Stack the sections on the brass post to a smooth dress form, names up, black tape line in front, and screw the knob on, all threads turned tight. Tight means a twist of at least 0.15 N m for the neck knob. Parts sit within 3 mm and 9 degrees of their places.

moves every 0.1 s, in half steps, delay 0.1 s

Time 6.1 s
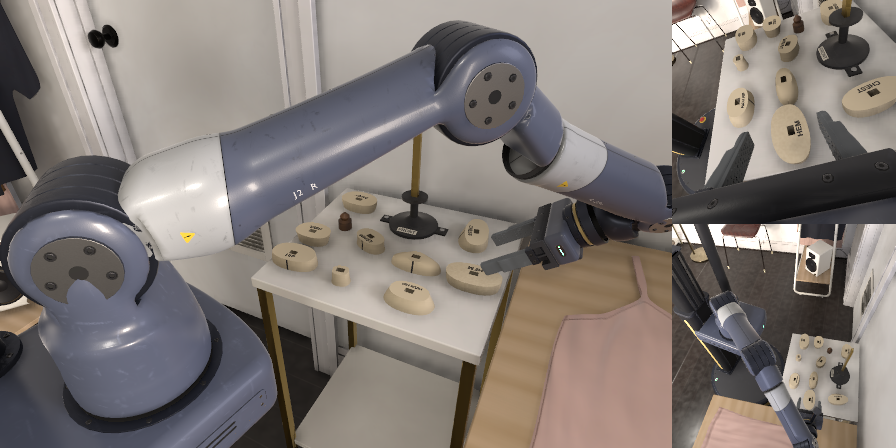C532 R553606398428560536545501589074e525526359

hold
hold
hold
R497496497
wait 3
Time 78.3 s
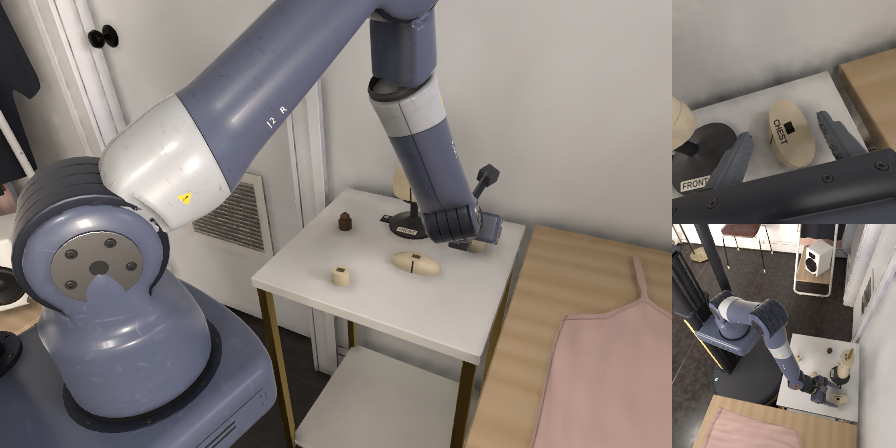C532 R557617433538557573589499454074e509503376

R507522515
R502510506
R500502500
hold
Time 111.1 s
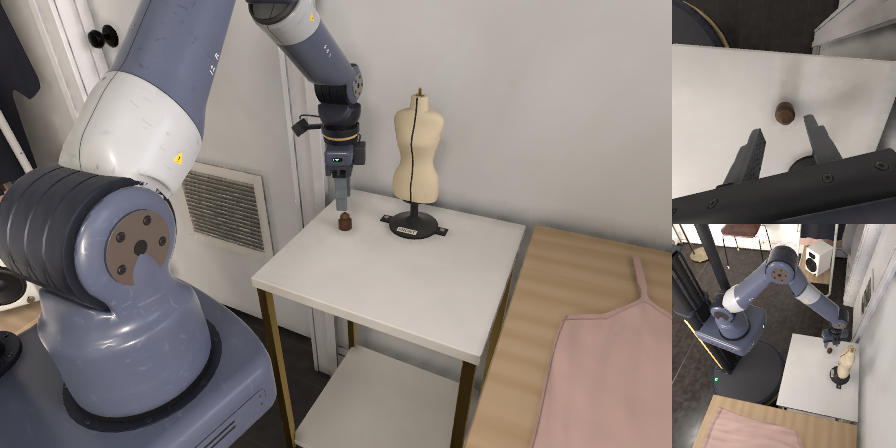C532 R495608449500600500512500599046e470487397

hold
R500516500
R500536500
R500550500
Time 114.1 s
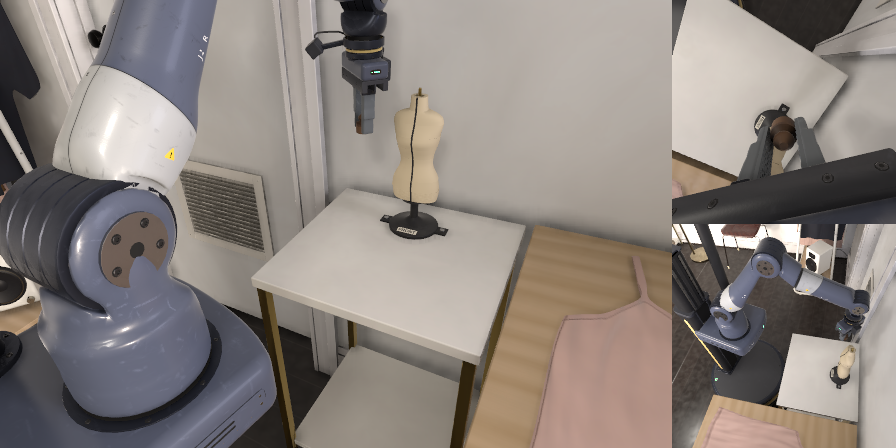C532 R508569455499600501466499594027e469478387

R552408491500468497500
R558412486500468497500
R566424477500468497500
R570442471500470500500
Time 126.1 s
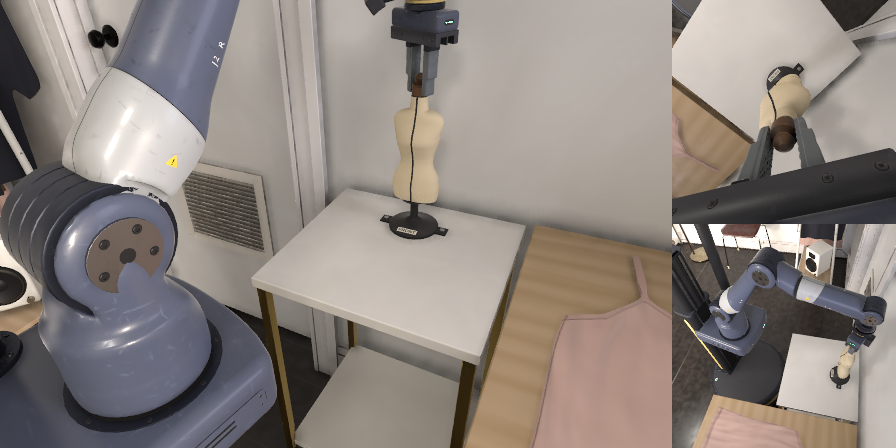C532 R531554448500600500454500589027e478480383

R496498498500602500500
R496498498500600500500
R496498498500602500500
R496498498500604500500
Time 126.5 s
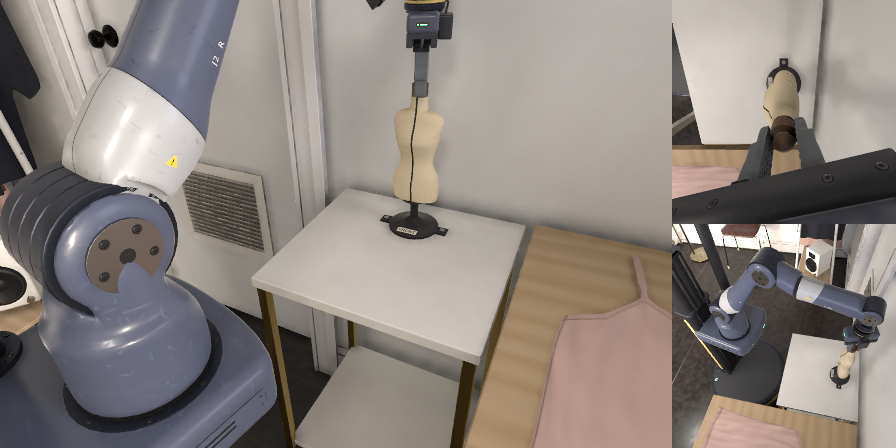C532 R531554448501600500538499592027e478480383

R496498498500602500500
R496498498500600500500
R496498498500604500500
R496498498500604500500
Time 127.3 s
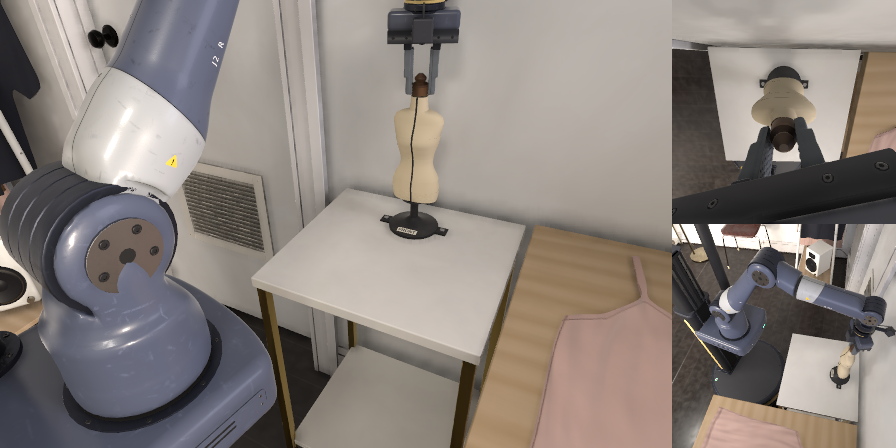C532 R531554448500600500596500473027e478480383

hold
hold
hold
R497498500500500500510
hold
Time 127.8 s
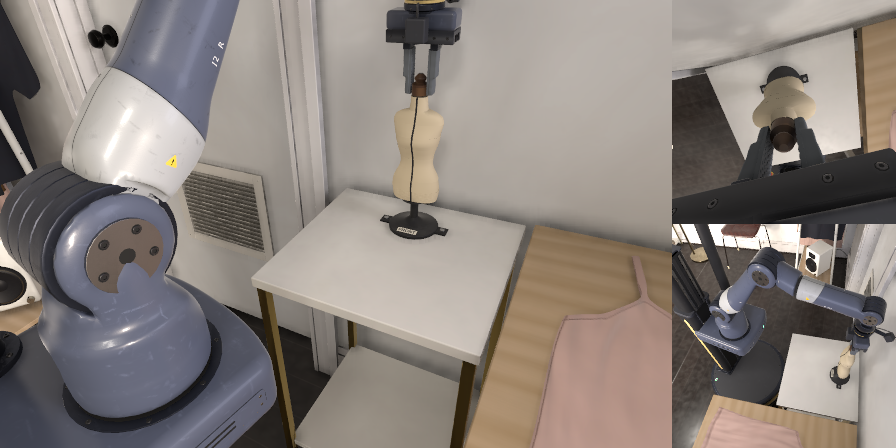C532 R531554448500600500590500457027e478480383

hold
hold
R500498497500476500500
R500498497500434500500
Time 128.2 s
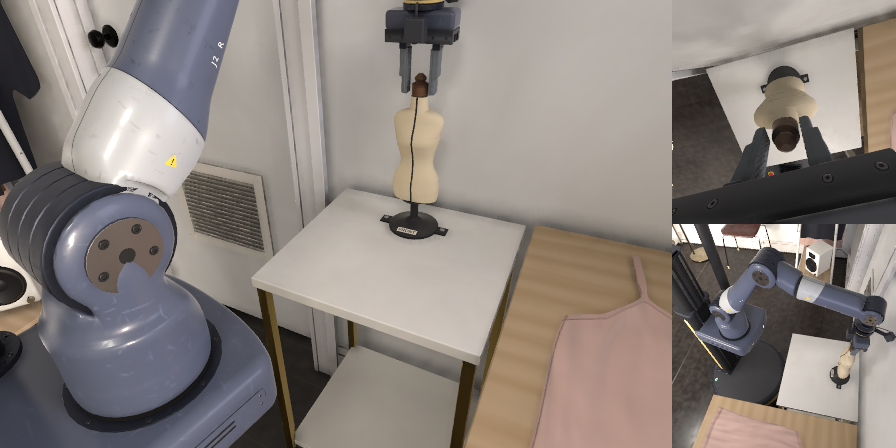C532 R530554449500600500591500459037e478480383

R500500497502408499500
R499500498502400499500
R497498497500398500500
R500498497500396500500
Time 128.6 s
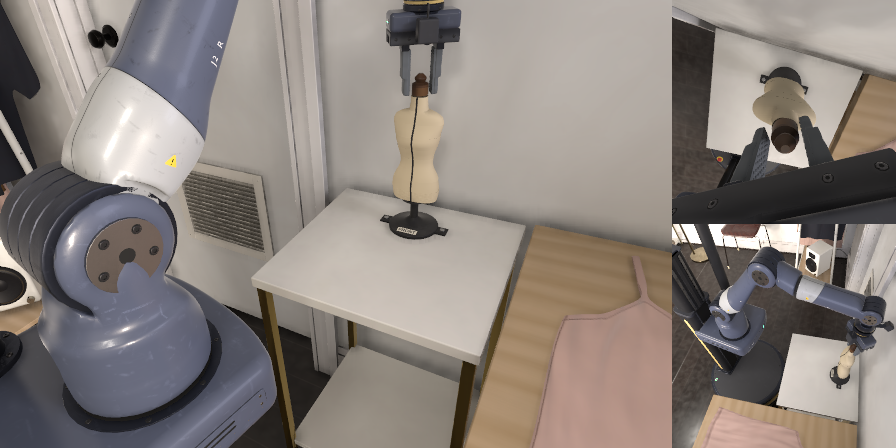C532 R530555449501600500597499526037e477480383

R500498497500398500500
R500498497500398500500
R499498498500400500500
R499498498500398500500
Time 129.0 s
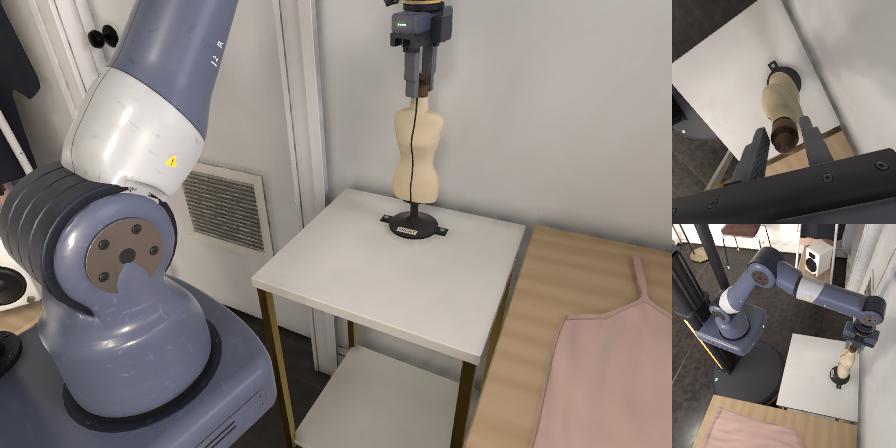C532 R530555448501600500551499586037e477480383

R499498498500398500500
R500498497500400500500
R500498497500398500500
R497498497500400500500
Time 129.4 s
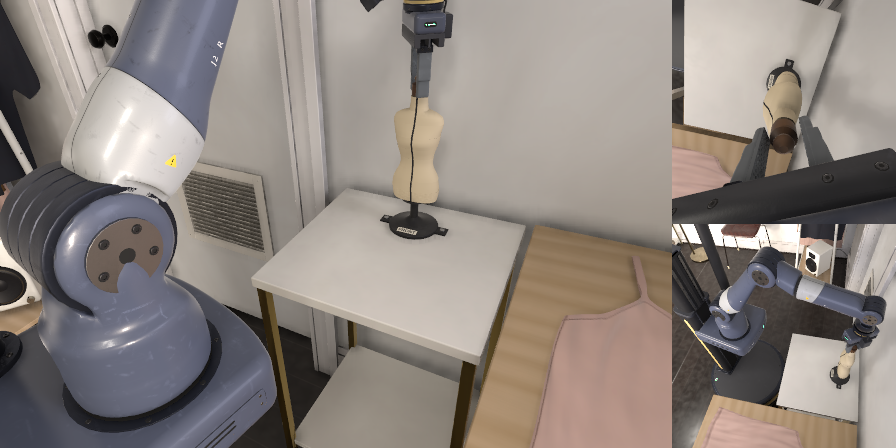C532 R530554448501600500485500599037e477480383

R497498497500400500500
R499498498500396500500
R500498497500400500500
R500498497500398500500
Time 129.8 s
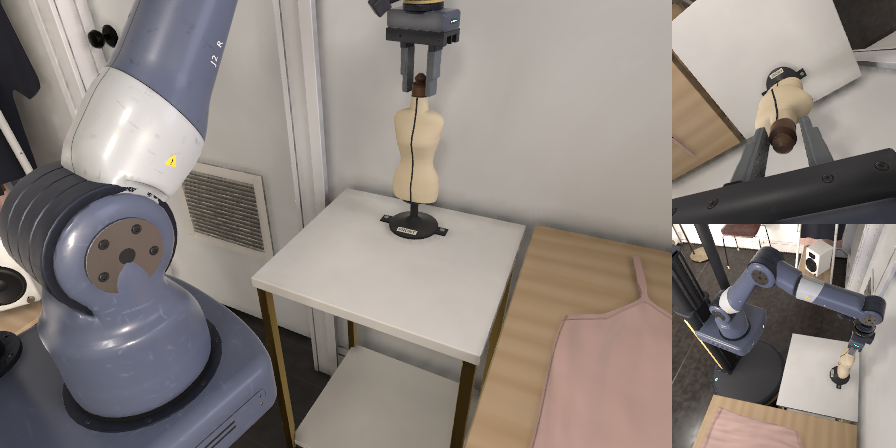C532 R530554448501600500414500552037e477480383

R500498497500400500500
R499500498500398500500
R499500498500398500500
R499498498500398500500
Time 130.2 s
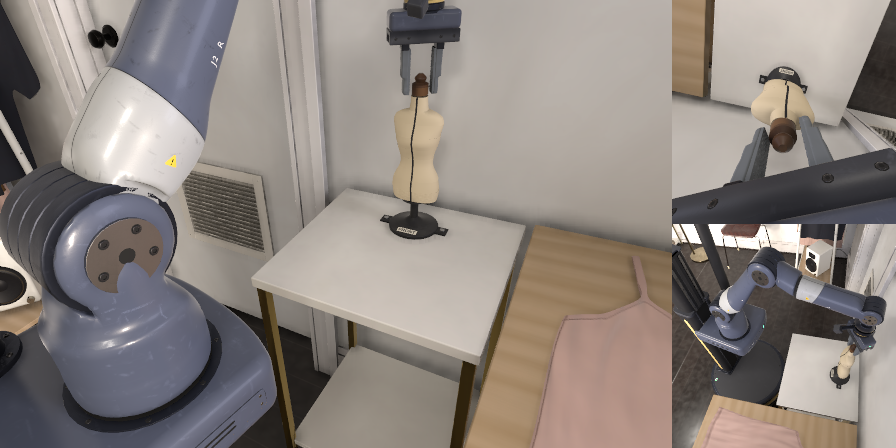C532 R530554448500600500401500487037e478480383

R500498497502398499500
R500498497502398499500
R500498497500400500500
R499498498500400500500
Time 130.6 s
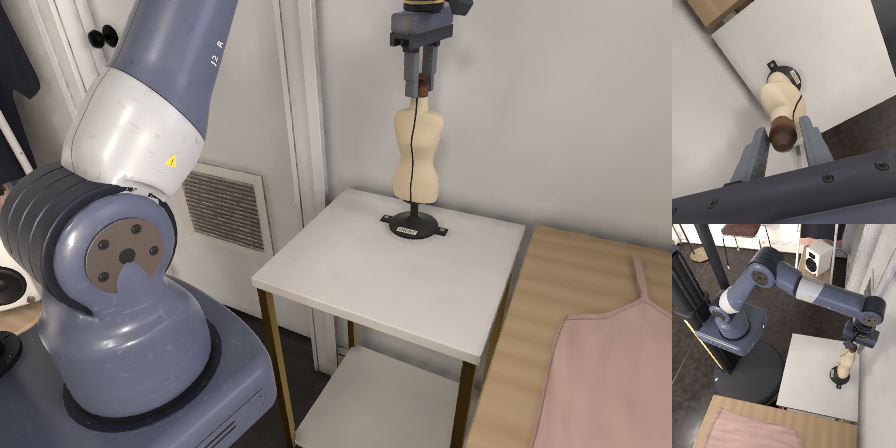C532 R530554448500600501447501415037e478480383

R499498498500400500500
R499498498500400500500
R500498497502398499500
R500498497502396499500
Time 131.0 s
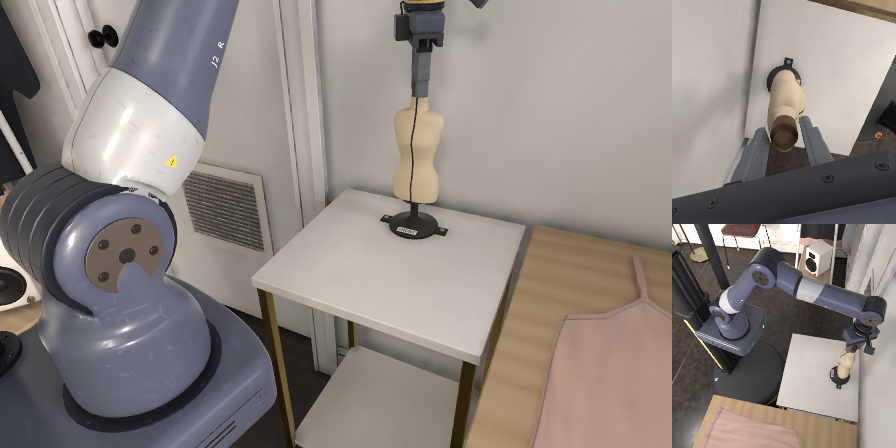C532 R530554449500600500521500402037e478480383

R499498496500422500500
R499500498500462500500
hold
hold
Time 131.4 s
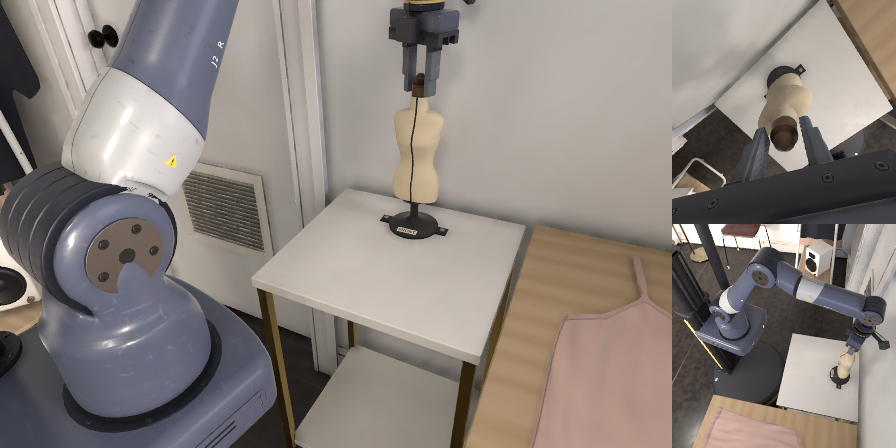C532 R530555448500600500562500422037e478480383

R499498496500502500482
hold
hold
hold
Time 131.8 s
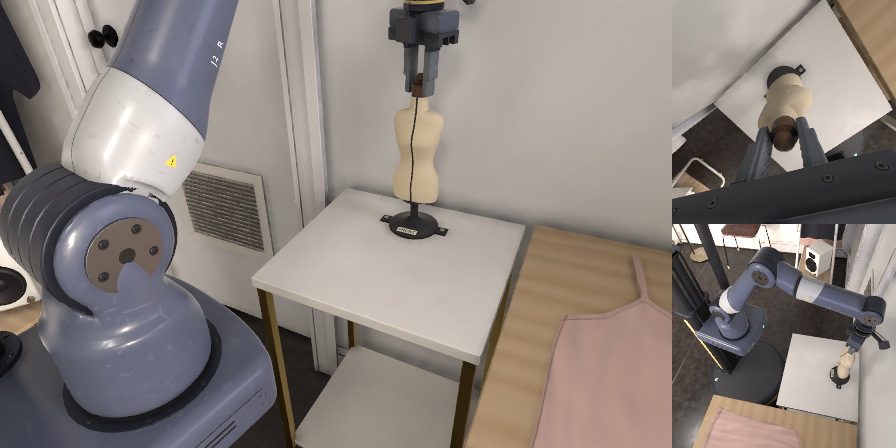C532 R530555448500600500562500421027e478480383

hold
hold
R499498498500522500500
R499498498500564500500
R499498498500592500500
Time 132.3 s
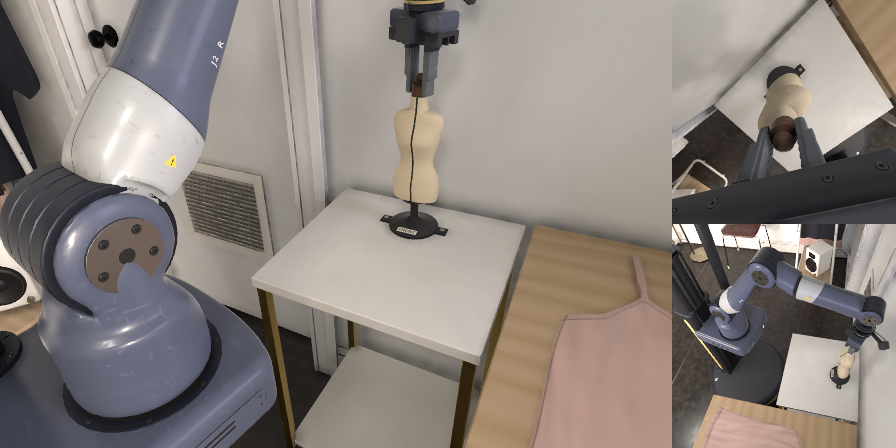C532 R530555448500600500550500413027e478480383

R499498498500600500500
R499498498500602500500
R499498498500602500500
R499498498500604500500
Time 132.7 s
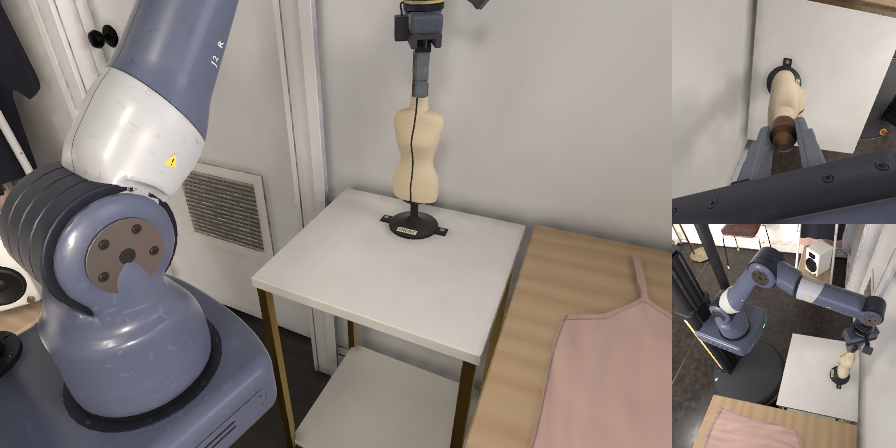C532 R530555448500600500487500401027e478480383

R499498498500602500500
R499498496500602500500
R499498496500602500500
R499498496500602500500
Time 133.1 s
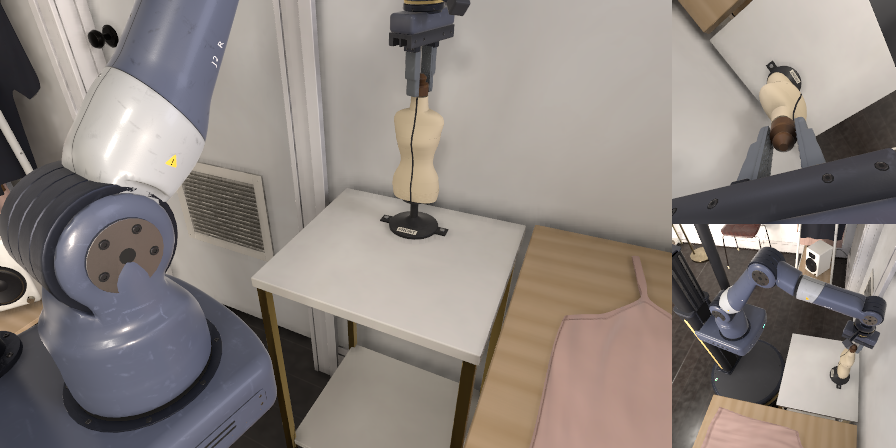C532 R531555449501600500415501447027e478480383

R497498497500600500500
R497498497500604500500
R496498495500602500500
R496498495500602500500
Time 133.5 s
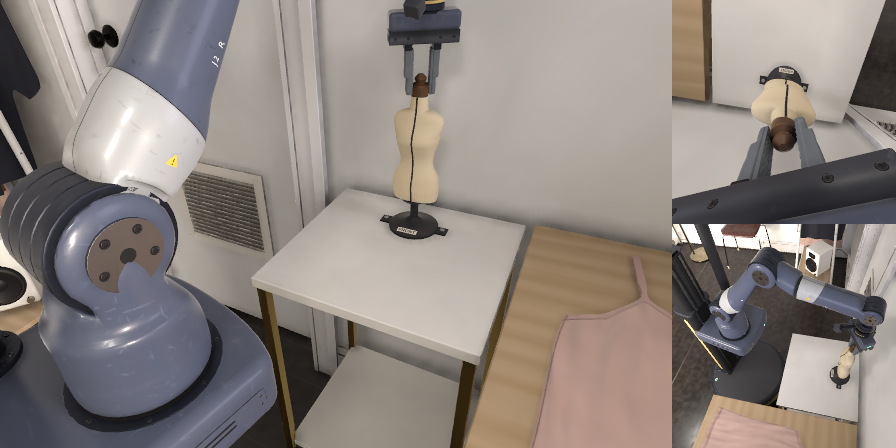C532 R531555449501600500401501512027e478480383

R496498495500602500500
R496498495500600500500
R496498495500602500500
R495498497501602502500
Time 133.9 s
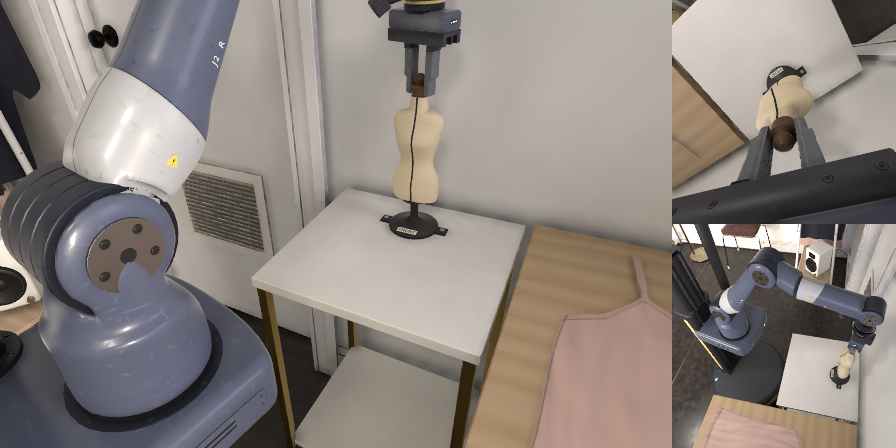C532 R531555449501600500437500578027e478480383

R495498497501600502500
R495498497501602502500
R495498497501602502500
R496498498501604502500
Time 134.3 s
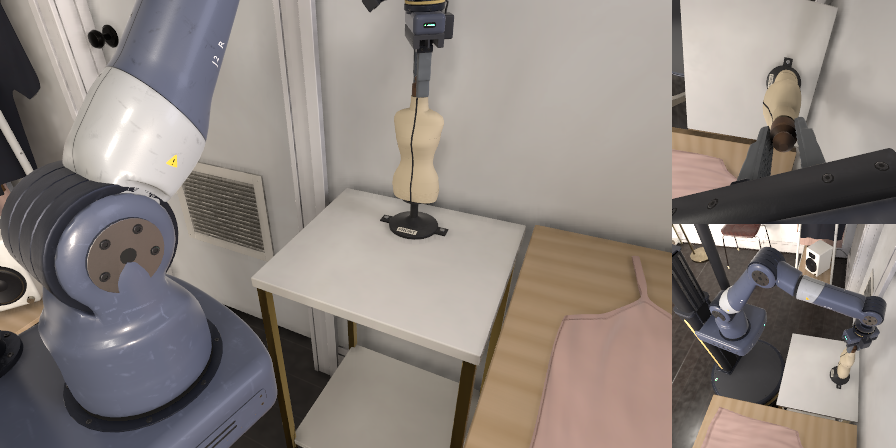C532 R531555448501600500520500598027e478480383

R494498499501602502500
R494498499501602502500
R494498499501602502500
R494498499501600502500
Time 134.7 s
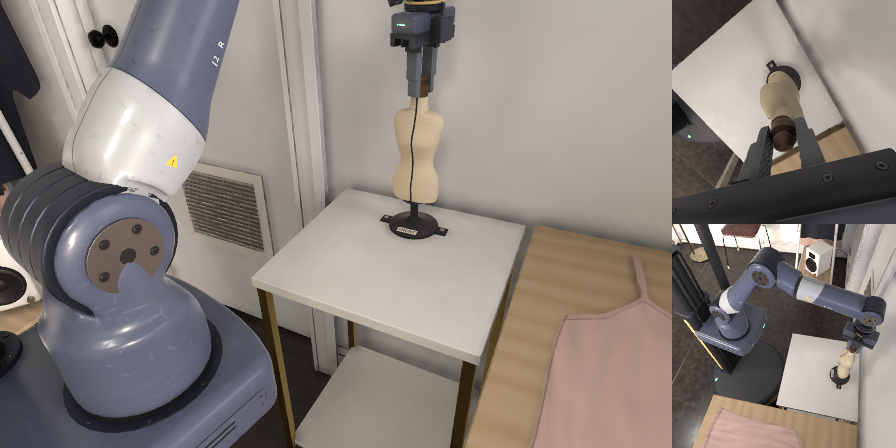C532 R531555448501600500578499563027e478480383

R496498501501602502500
R496498501501602502500
R497498500501602502500
R497498500500578500500
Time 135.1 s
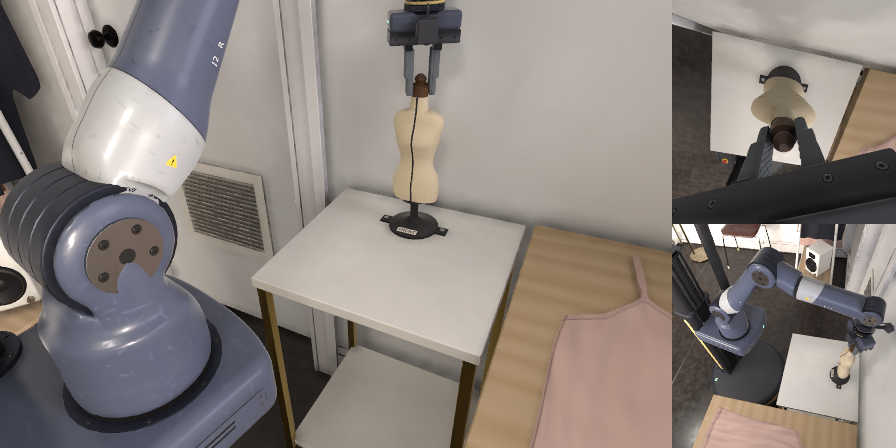C532 R531555448500600500600500491027e478480383

R497498500500536500500
hold
hold
R497498500500500500510
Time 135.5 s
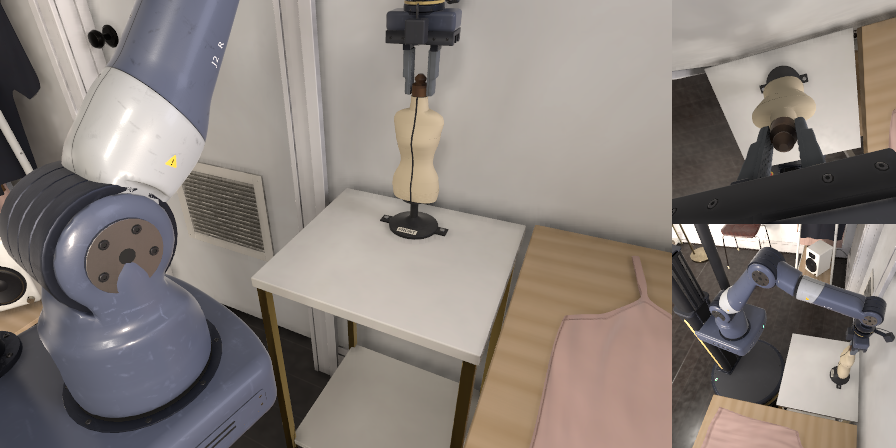C532 R531555448500600500590500456027e478480383

R497498500500498500509
hold
hold
R500498497503494500500
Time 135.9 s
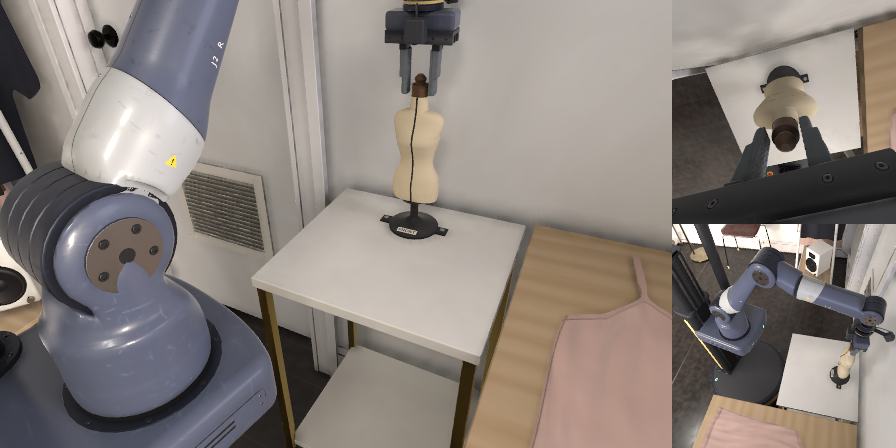C532 R530555448500600500590500457036e478480383

R500498497503458500500
R500498497500418500500
R499498498499402498500
R499498498500398500500
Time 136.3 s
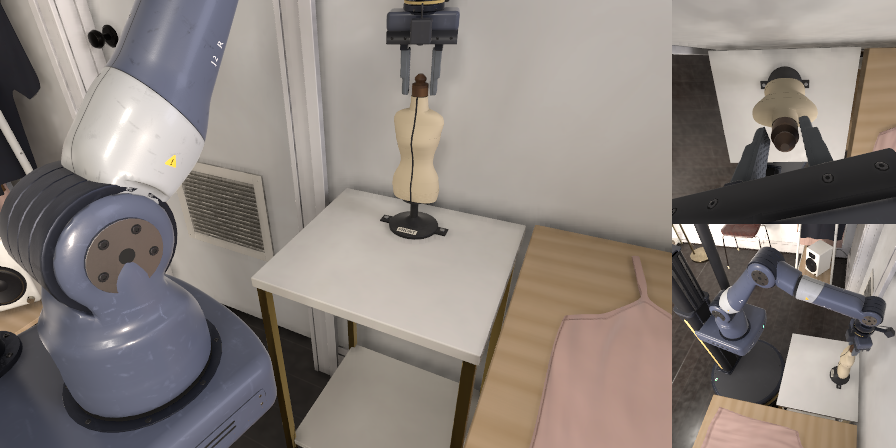C532 R530555448500600500599500487036e478480383

R499498498500396500500
R500500497500398500500
R500498497500398500500
R500498497500396500500
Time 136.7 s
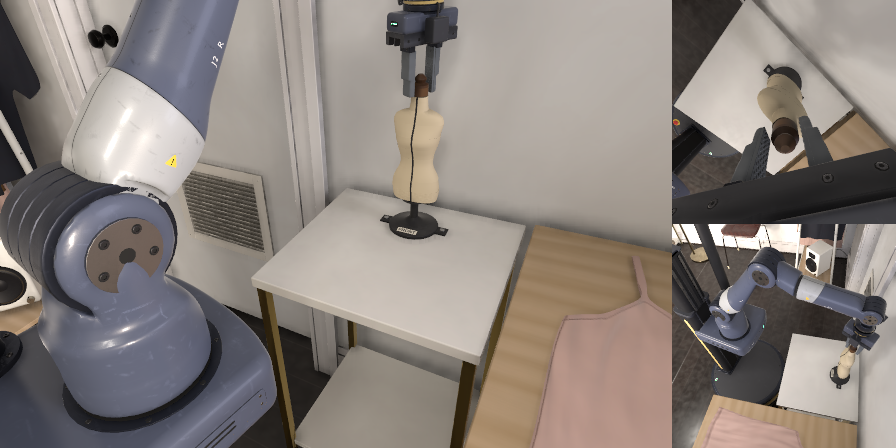C532 R530555448501600500573500568036e478480383

R499498498500400500500
R499498498500398500500
R499498498500400500500
R500498497500400500500
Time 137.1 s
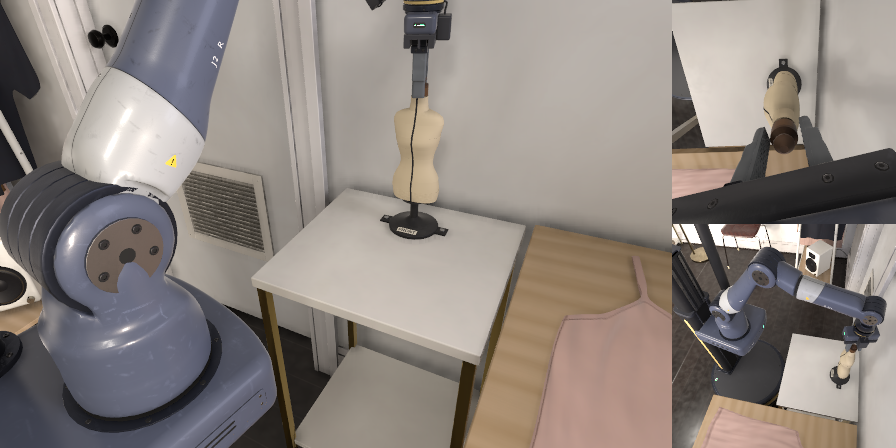C532 R530555448501600500514500599036e478480383

R499498496500400500500
R499498496500400500500
R499498498500398500500
R499500498500398500500
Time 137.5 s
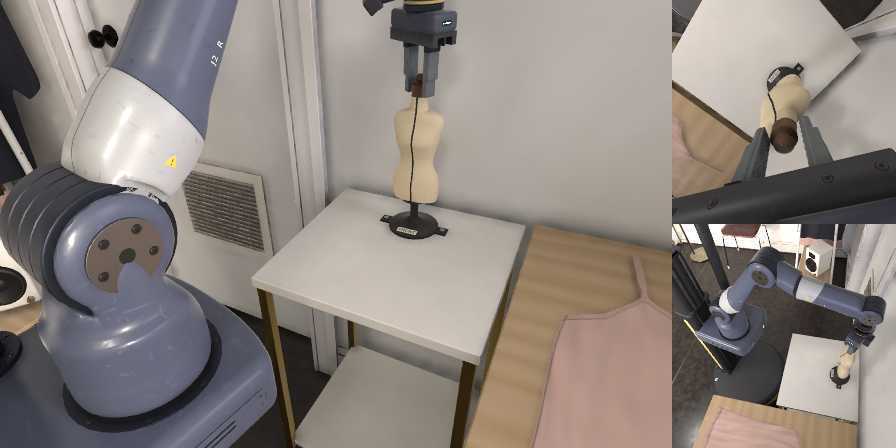C532 R530555448501600500433500575036e477480383

R499500498500398500500
R500498497500398500500
R500498497500398500500
R499498498500400500500
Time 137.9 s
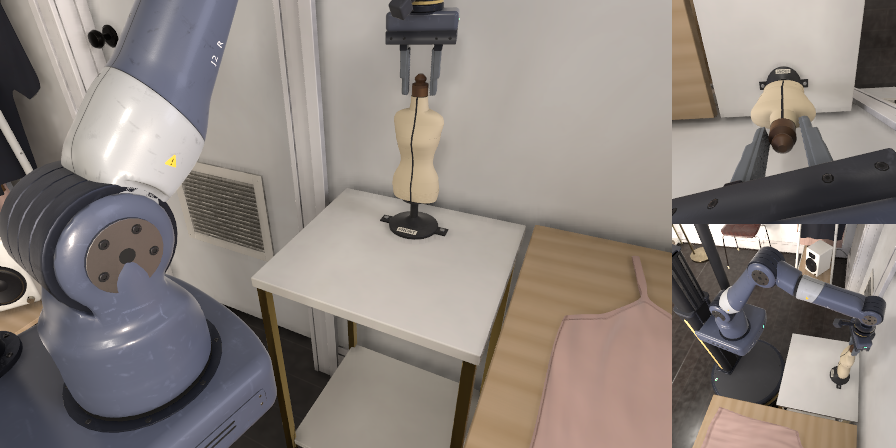C532 R530555448501600500400501507036e477480383

R499498498500398500500
R499498498500396500500
R500498497500396500500
R500498497500398500500
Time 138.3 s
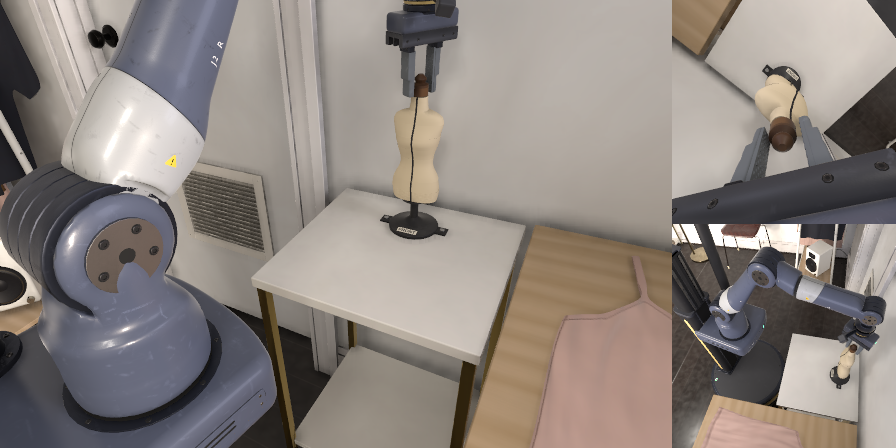C532 R530555448500600500418501442036e478480383

R500498497500400500500
R499498498500398500500
R499498498502398499500
R499500498502400499500
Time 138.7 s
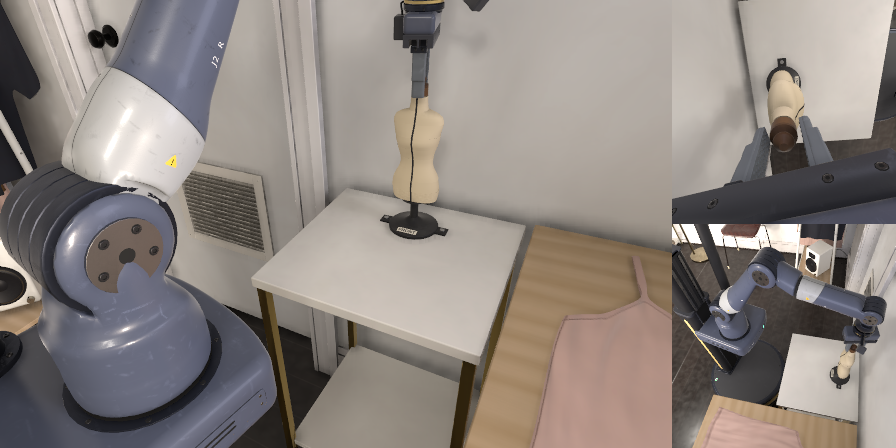C532 R530555448500600500483500402036e478480383

R499498496500400500500
R500498497500406500500
R499498498500442500500
R499498498500480500500
